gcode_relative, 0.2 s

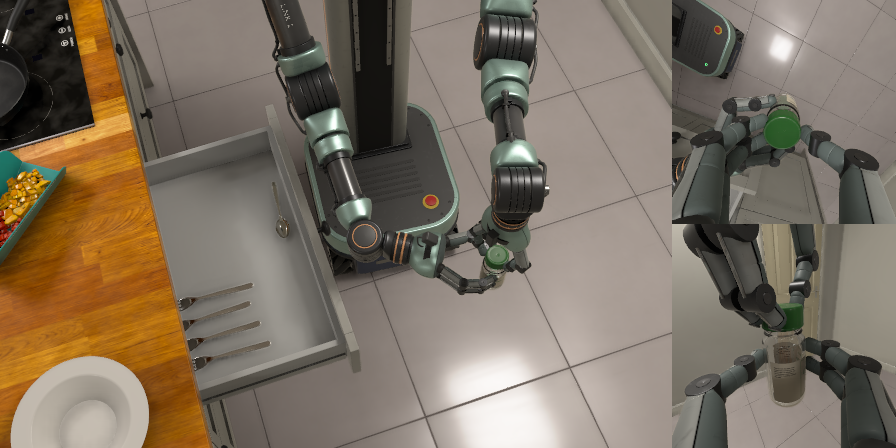R 662 50 945, 43 90 -2, 90 -43 -1, 39, tips 0 -28 145, 12 28 146, -12 28 146. L 667 57 999, 0 0 -100, 89 46 1, 32, tips 0 25 145, 12 -25 146, -12 -24 147. Camera 1188 -280 2265, -46 5 -89, 21 98 -6

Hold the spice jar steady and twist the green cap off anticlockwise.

T1 G91 G1 X0.0 Y0.0 Z0.0 A0.0 B0.0 C0.0 S24.3
T2 G91 G1 X-0.3 Y0.5 Z-0.2 A-0.4 B-0.2 C13.8 S17.6
